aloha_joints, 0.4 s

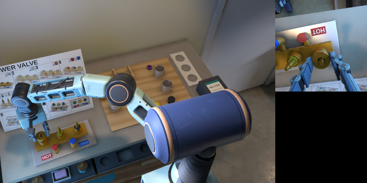R joints -32 55 39 62 -33 73 -118, 431 492 95, 0 0 -100, -10 99 0, 42. Torso joints 348. Base. Camera -262 390 1193, 55 -27 -79, -39 -92 5
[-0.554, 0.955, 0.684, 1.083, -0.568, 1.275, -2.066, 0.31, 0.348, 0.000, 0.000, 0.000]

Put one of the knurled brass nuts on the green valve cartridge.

[-0.554, 0.965, 0.679, 1.095, -0.573, 1.255, -2.062, 0.23, 0.348, 0.000, 0.000, 0.000]
